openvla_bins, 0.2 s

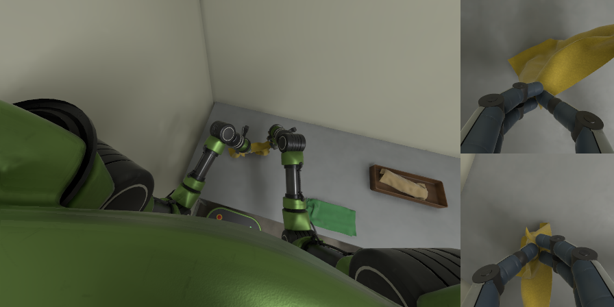R 214 -61 849, 7 18 98, 37 91 -20, 0, tips 0 -7 146, 12 7 148, -12 8 147. L 55 -24 833, 9 13 99, 91 40 -13, 0, tips 0 7 145, 12 -2 145, -12 -6 147. Base. Head 18 66. Camera 1764, 0 -41 -91

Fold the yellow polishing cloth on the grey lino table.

132 150 133 125 128 130 1 128 128 128 128 128 128 128 128 128 132 149 133 128 128 129 0 128 128 128 128 128 128 128 128 128 128 128 128 128 128
